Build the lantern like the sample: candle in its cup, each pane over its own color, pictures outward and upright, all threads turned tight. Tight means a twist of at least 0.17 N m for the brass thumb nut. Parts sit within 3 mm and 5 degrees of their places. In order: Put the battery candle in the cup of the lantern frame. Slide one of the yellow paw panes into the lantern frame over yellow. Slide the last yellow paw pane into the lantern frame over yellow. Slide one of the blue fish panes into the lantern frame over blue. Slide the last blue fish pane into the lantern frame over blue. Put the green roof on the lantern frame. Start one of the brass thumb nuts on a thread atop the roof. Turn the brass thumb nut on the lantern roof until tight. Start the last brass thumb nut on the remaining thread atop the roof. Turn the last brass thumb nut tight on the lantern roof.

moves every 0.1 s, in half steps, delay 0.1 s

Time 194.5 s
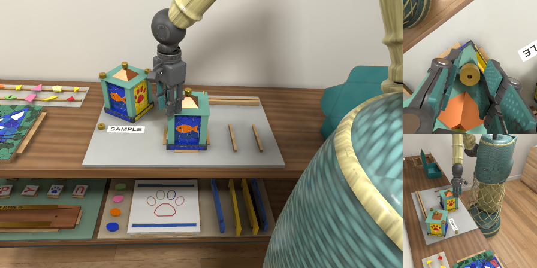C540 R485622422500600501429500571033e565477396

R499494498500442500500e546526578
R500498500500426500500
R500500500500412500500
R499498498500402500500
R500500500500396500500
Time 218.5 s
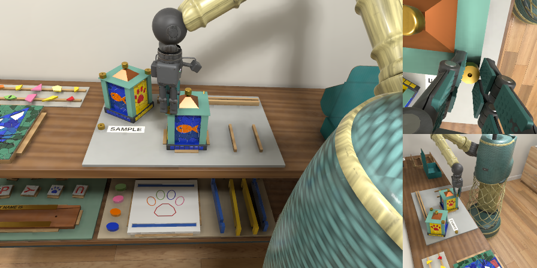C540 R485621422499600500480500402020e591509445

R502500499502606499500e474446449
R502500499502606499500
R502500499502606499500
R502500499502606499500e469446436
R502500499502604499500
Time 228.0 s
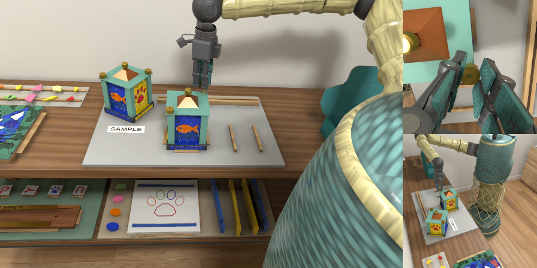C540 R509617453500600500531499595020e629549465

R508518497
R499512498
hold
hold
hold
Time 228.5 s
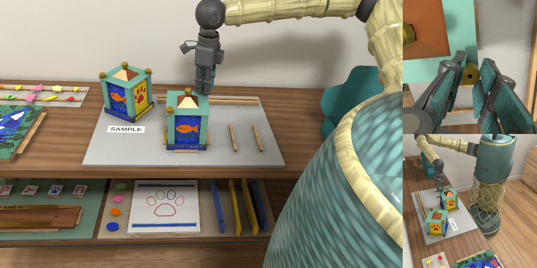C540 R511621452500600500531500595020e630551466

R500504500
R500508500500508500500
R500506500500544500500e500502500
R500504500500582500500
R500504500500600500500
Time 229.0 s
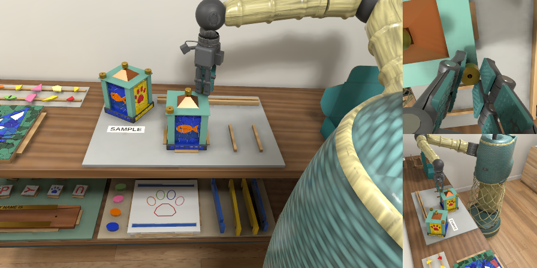C540 R511621452500600500551500586020e631550466

R500504500502606499500
R500504500500606500500e498490497
R500504500500606500500
R500504500500606500500
R500504500500606500500
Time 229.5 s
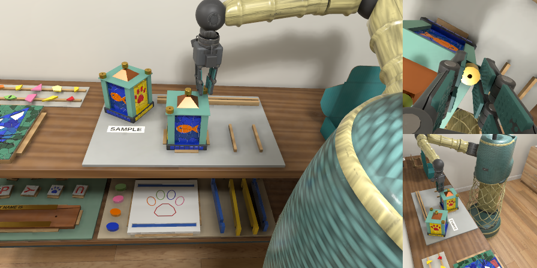C540 R511621452500600501599500517020e630547465

R500504500500606500500e498490497
R500504500500606500500
R500504500500606500500
R500504500500608500500
R500504500500608500500
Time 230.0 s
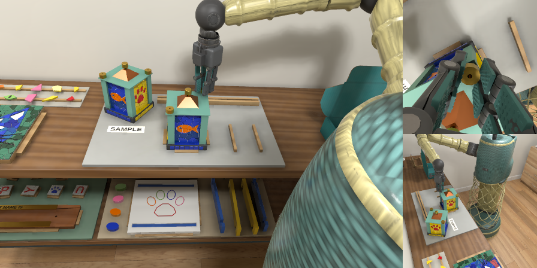C540 R511622452500600501562501422020e629542463

R500504500500606500500e499486496
R500504500500606500500
R500504500500606500500
R500504500500606500500
R500504500500606500500e498482494
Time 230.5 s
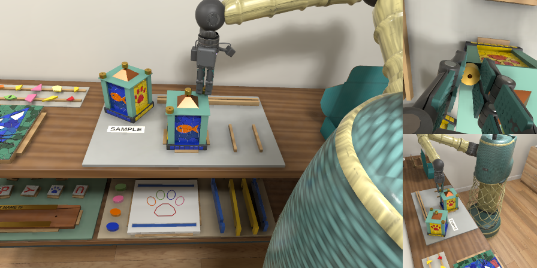C540 R511622452500600501479501402020e628538462

R500504500500606500500
R500504500500606500500
R499504498500606500500
R499504498500606500500e493478490
R499504498500606500500
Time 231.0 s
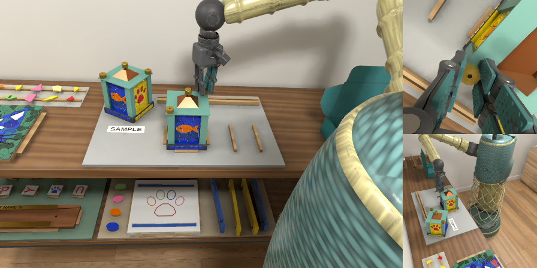C540 R511622452500600501404500471020e627530459

R500504500500606500500
R499504498500606500500
R499504498500608500500e490474487
R499504498500608500500
R499504498500598500500
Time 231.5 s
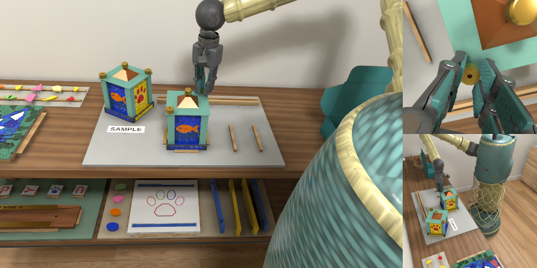C540 R511622452500600501417500556020e625524456

R499502498500562500500
R499502498500524500500
hold
hold
R499502498500494500513
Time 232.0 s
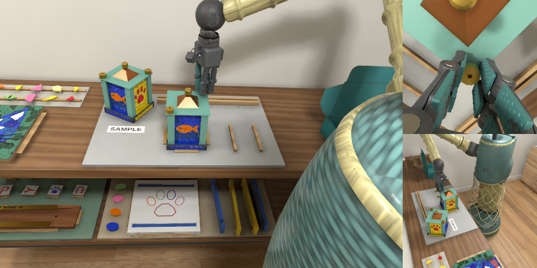C540 R511622452500600501451499587020e624520453

R499498498500484500500
R499494498500474500500
R500492500500462500500
R500494500500434500500
R500498500500408500500e512532516
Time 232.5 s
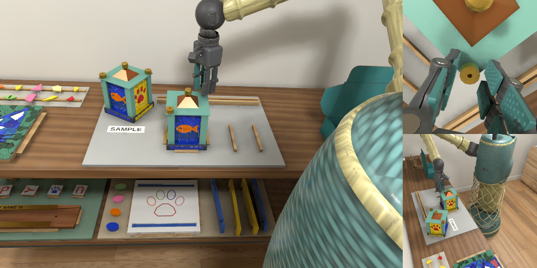C540 R511621452500600501436500577033e624521454

R499500498500396500500
R499500498500394500500
R499498498500394500500
R500500497500394500500
R500500500500394500500e508532514
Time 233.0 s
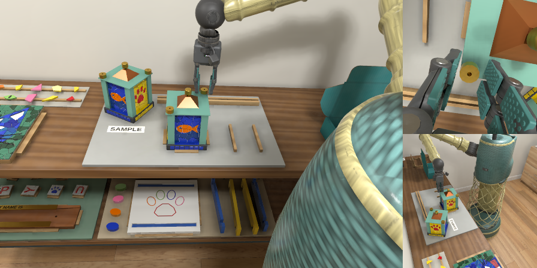C540 R511620452500600501400500495033e627529458

R500500500500394500500
R500500500500394500500
R499500498500394500500
R499500498500394500500
R499500498500394500500
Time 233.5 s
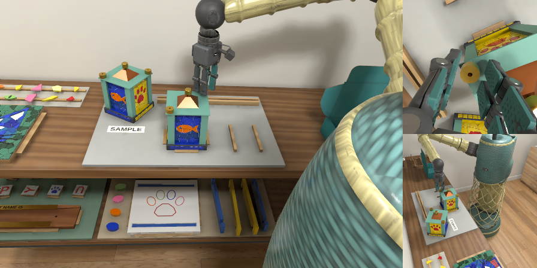C540 R511620452500600501458501409033e629537461

R500500500500394500500e504526509
R500498500500394500500
R502500499500394500500
R499500498500394500500
R499500498500394500500
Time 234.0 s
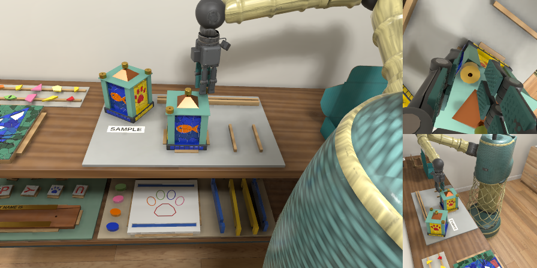C540 R511620452500600501553500415033e630542463

R499500498500394500500
R500500500500394500500e503522508
R500500500500394500500
R500500500500394500500
R499500498500394500500
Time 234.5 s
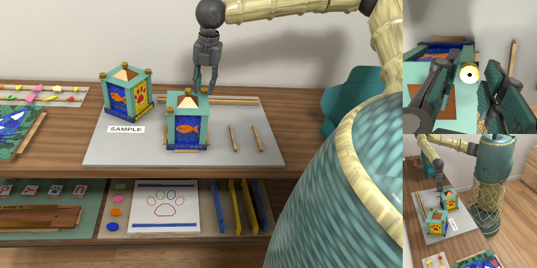C540 R511620452500600500599500488033e630546464

R499500498500394500500
R499498498500394500500
R500500497502394499500e501516504
R500500497502400499500
R499502498500422500500
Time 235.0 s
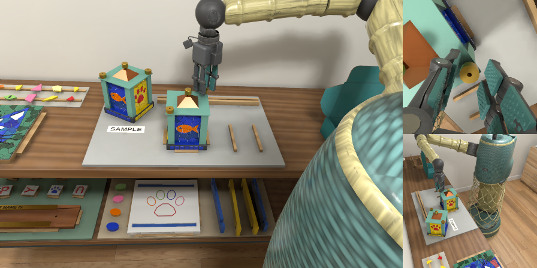C540 R511621452501600501558499582033e630551466

R498502501500452500467
R500502500500484500500
R499500498500508500500
R499500498500526500500
R499500498500534500500
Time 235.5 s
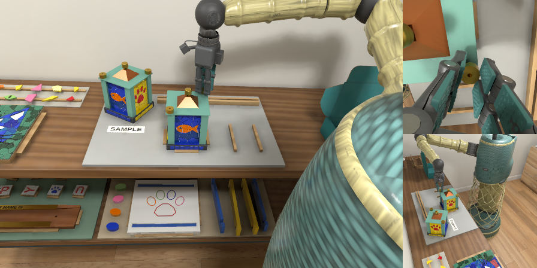C540 R511621452500600501534499594020e630551466

R500500500500538500500
R500500500500542500500
R500500500500564500500e500500500
R500500500500588500500
R500500500500600500500
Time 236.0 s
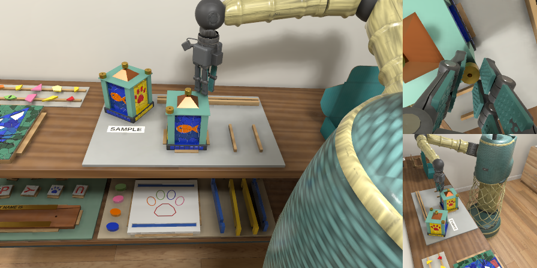C540 R511621452501600501569499572020e630550466

R500500500501602502500
R499500498501602502500
R499500498500602500500e498488497
R500500500500602500500
R500500500500602500500
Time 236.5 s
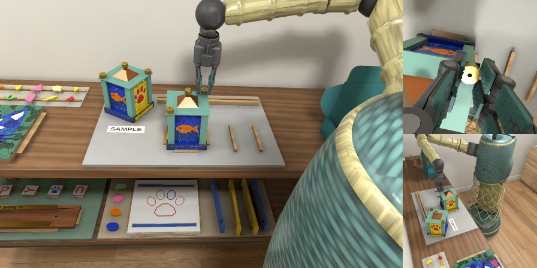C540 R511621452500600501597500477020e630545464

R499500498500602500500
R499500498500602500500
R499500498500602500500e499488496
R499500498500604500500
R500500500500606500500
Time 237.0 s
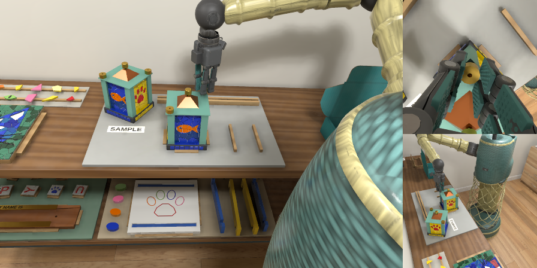C540 R511621452501600501538501408020e629541463

R499500498500606500500
R499500498500606500500e498482494
R499500498500608500500
R499500498500608500500
R499500498501606502500
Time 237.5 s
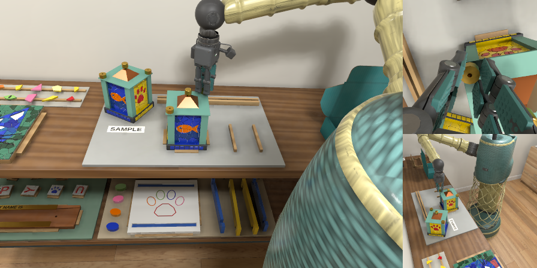C540 R511621452500600500443501418020e628535461

R499500498500606500500e497482492
R499500498500608500500
R499500498500608500500
R499500498500606500500
R499500498500606500500e494476489
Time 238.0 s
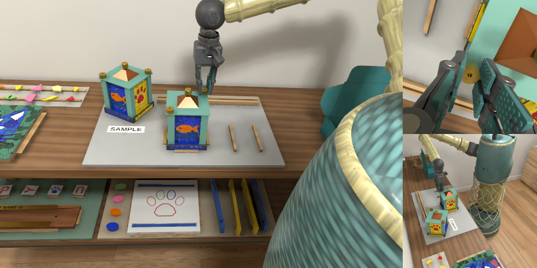C540 R511621452500600501400500503020e627528458

R499500498500608500500
R499500498500608500500
R499500498500590500500
R499500498500550500500
hold
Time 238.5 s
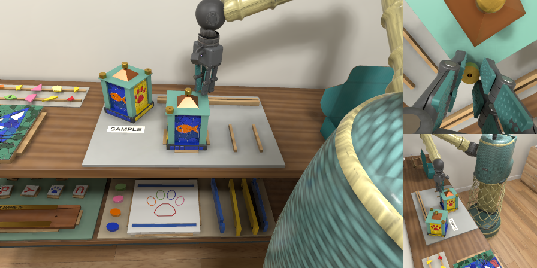C540 R511621452500600501436499577020e625522455

hold
R499500498500492500513
R499498498500482500500
R500498500500472500500
R500498500500462500500e507518510
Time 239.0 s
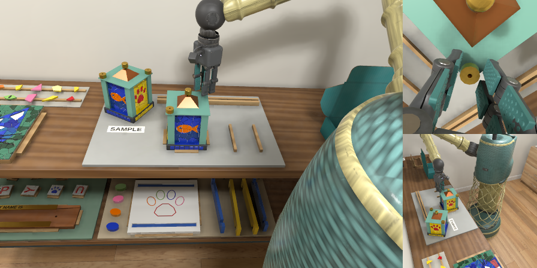C540 R511621452500600501437499577033e625522455

R500498500500434500500
R499498498500408500500
R499500498500396500500
R500500500500394500500
R500500500500394500500
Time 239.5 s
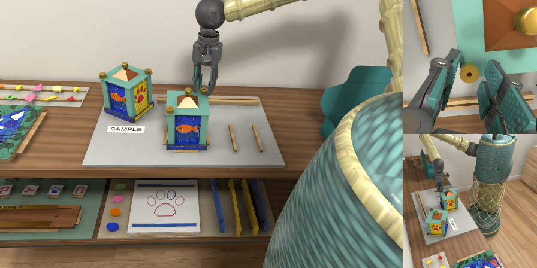C540 R511621452500600501402500522033e627528457

R499500498500394500500e508530514
R500500497500394500500
R500498500500394500500
R499500498500394500500
R499500498500394500500
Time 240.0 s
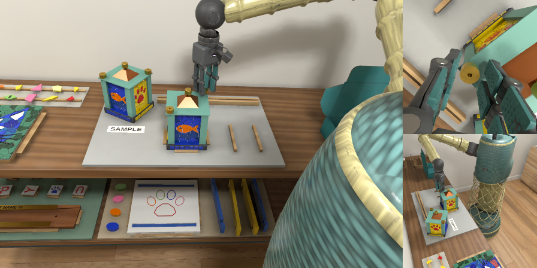C540 R511621452500600500428500430033e628535461

R500500500500394500500e507526510
R500500500501394502500
R502500499500394500500
R499498498500394500500
R497498500500394500500
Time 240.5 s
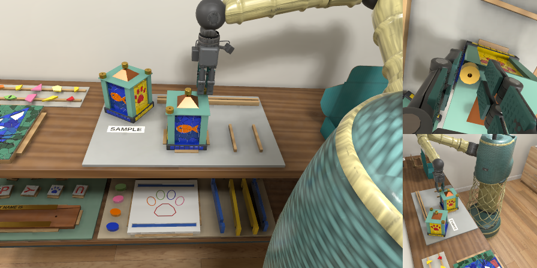C540 R511621452500600501519501402033e629541463

R499500498500394500500e503522508
R502500499500394500500
R502502499500394500500
R499500498500394500500
R499498498502394499500
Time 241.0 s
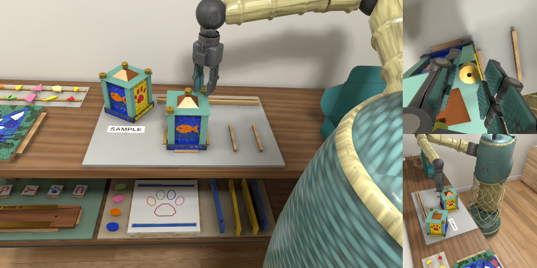C540 R511621452500600500596500471033e630546464

R499498498502394499500e499520506
R499500498500394500500
R500500500500394500500
R500500500500394500500
R499500498500394500500
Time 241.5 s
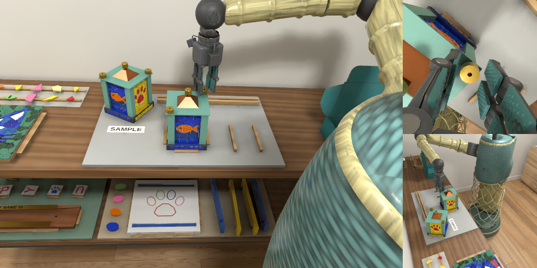C540 R511621452500600501577499564033e631550466

R499500498500398500500
R500502500500422500500
R500504500500452500467
R499502498500484500500
R499500498500508500500
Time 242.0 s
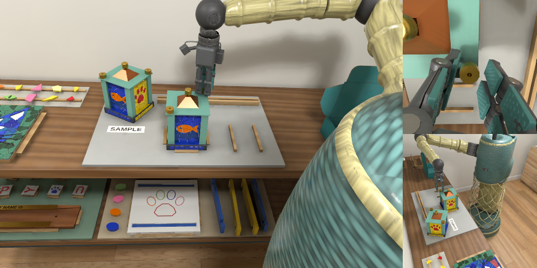C540 R511621452500600500520500598028e631552466

R499498498500526500500e500500500
R499498498500534500500
R499498498500536500500
R500498500500542500500
R500498500500564500500
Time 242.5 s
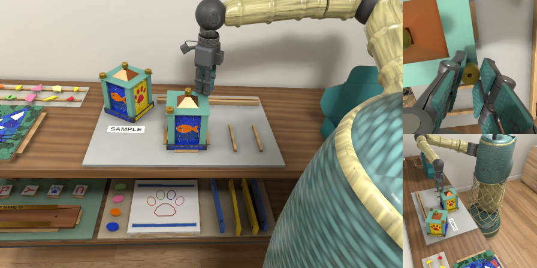C540 R511621452500600500540500592020e631552466

R500498500500588500500e499494498
R500498500500600500500
R500498500500602500500
R500498500500602500500
R500498500500602500500
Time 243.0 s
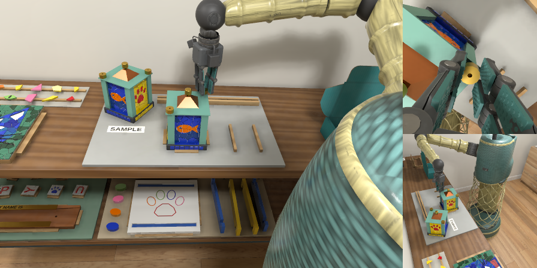C540 R511621452500600500593500537020e630549465

R500498500500602500500e498490497
R500498500500602500500
R500498500500602500500
R500498500500602500500
R500498500500604500500
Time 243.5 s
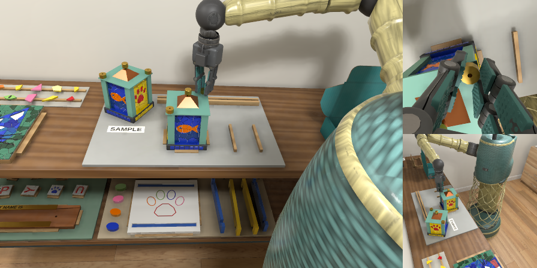C540 R511621452500600501579501438020e630544464

R500498500500604500500e496484495
R500498500500606500500
R500498500500608500500
R500498500500608500500
R499498498499606498500e495482494
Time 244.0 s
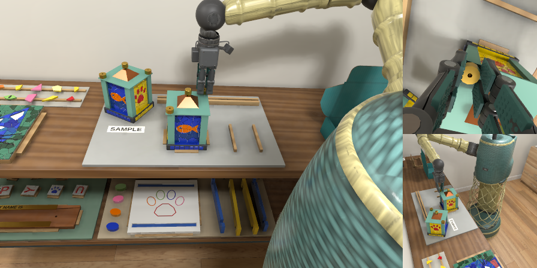C540 R511621452500600501502501400020e629540463

R499498498499606498500
R499498498500606500500
R499498498500608500500
R499498498500608500500e497480492
R499498498500606500500
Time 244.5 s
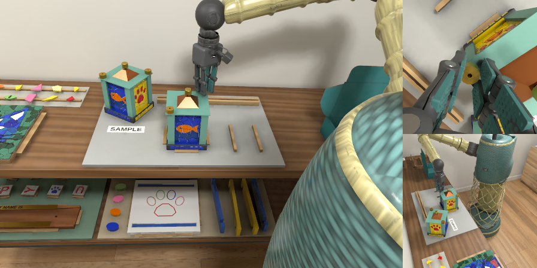C540 R511621452500600500412500452020e628533460

R499498498500606500500
R499498498500608500500
R499498498500608500500e493474488
R499498498500606500500
R499498498500590500500
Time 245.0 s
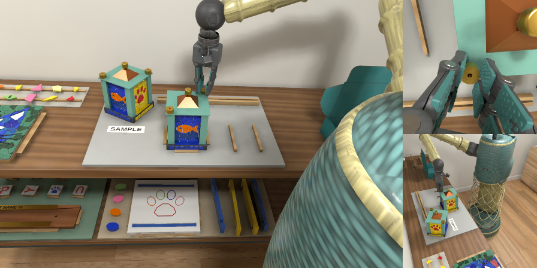C540 R511621452500600500412500548020e626526457

R499498498500550500500
hold
hold
R499498498500492500513
R499498498500484500500
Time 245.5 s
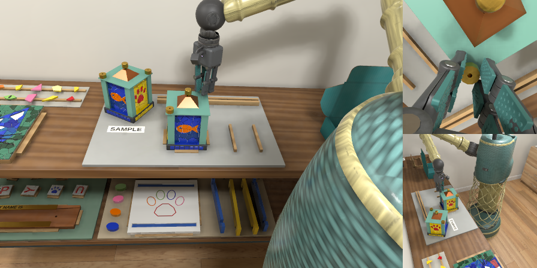C540 R511621452500600501431500573020e625524456

R499496498500474500500
R500496500500460500500
R500498500500434500500e508524511
R500500500500408500500
R502500499502396499500
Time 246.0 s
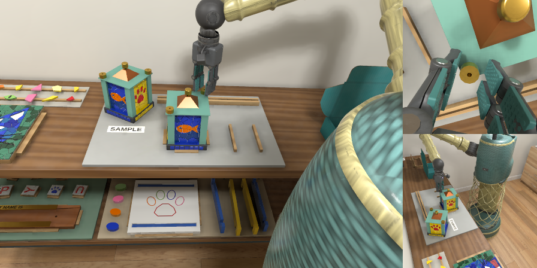C540 R511621452500600501411500546033e626527457

R499498498502394499500
R499500498500394500500
R500500500500394500500e510532513
R500500500500394500500
R500500500500394500500
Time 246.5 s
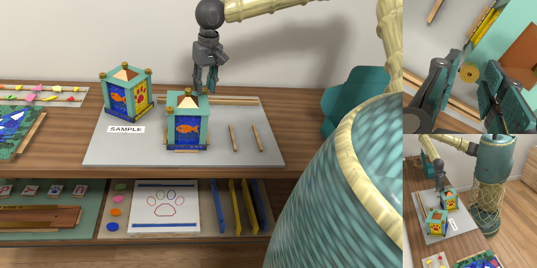C540 R511621452500600501418501443033e628535461

R499500498500394500500
R500500497500394500500
R500500497500394500500
R500498500500394500500e504524509
R500500500500394500500
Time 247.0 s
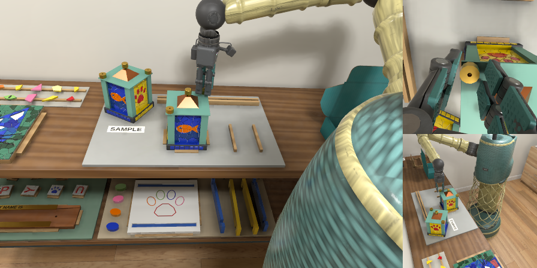C540 R511621452500600501492501400033e629539462

R499500498500394500500
R499500498500394500500
R500498500502394499500
R500500500502394499500e502520506
R499500498500394500500
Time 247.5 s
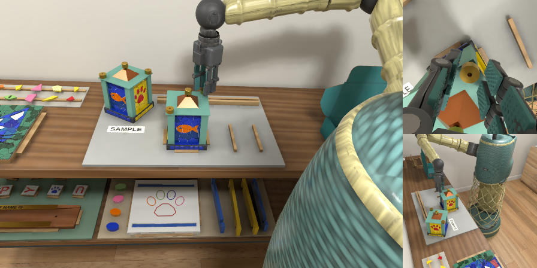C540 R511621452500600501579500438033e630544464

R499500498500394500500
R499498498500394500500
R499500498500392500500
R500500500500392500500e501518504
R500500500502394499500
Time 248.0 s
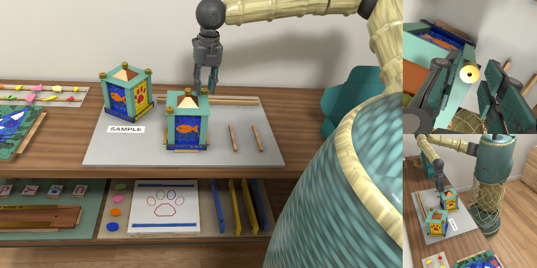C540 R511621452500600501595500532033e631548465

R500500500502394499500
R499498498500394500500
R500500497500400500500e501518504
R499502498500422500500
R500502500500450500467
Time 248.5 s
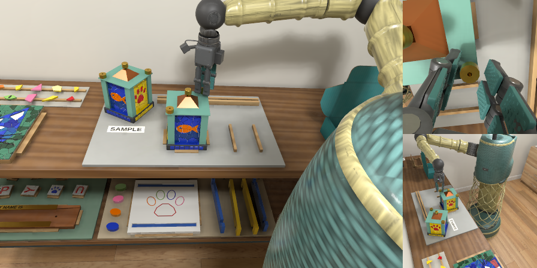C540 R511621452500600501526499596033e631552466

R499502498500484500500
R499500498500510500500
R499500498500526500500
R499500498500534500500
R500500500500538500500
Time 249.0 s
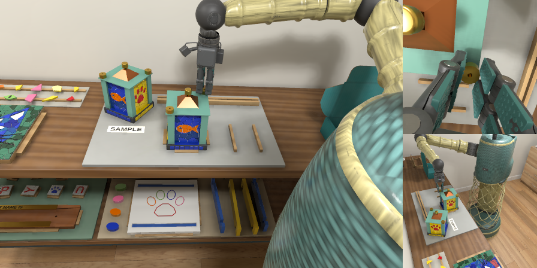C540 R511621452500600501514499599020e631553466

R500500500500542500500
R500500500500564500500
R500500500500588500500e499494498
R500500500500600500500
R500500500500602500500
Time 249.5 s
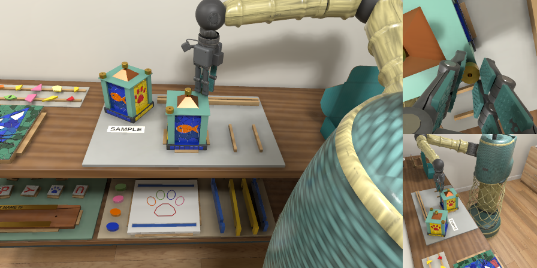C540 R511621452500600501570499571020e630551466

R500500500500602500500
R500500500500602500500
R500500500500602500500e500490497
R500500500500602500500
R500500500500602500500
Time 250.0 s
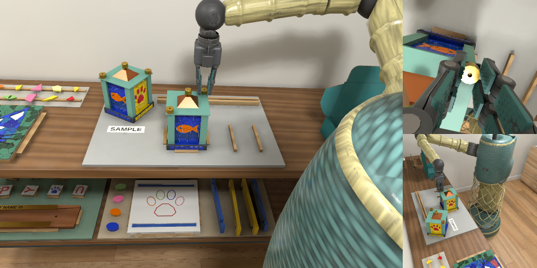C540 R511621452500600501600500494020e630547465

R500500500500602500500
R500500500500602500500e499488496
R500500500500602500500
R500500500500602500500
R500500500500604500500
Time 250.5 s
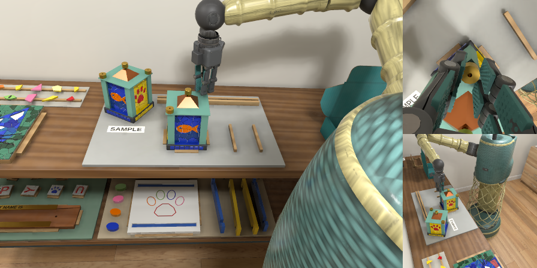C540 R511621452500600501545500411020e629542463

R500500500500606500500e499484496
R500500500500606500500
R500500500500606500500
R500500500500608500500
R499500498500608500500e497482492
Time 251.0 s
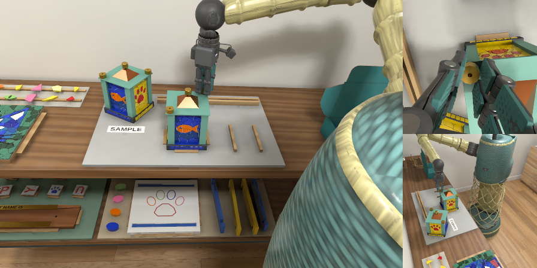C540 R511621452500600501450501413020e628537461

R499500498500606500500
R499500498500606500500
R499500498500608500500
R499500498500608500500e496478491
R499500498500606500500
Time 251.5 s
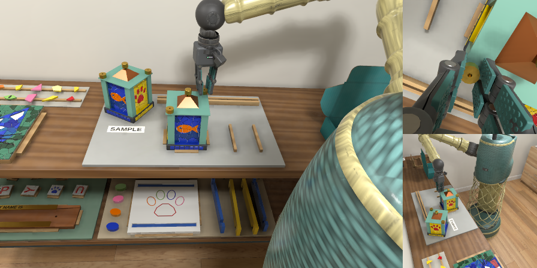C540 R511621452500600501401500485020e627532459

R499500498500606500500
R499500498500594500500
R499500498500554500500
R499500498500518500500
hold
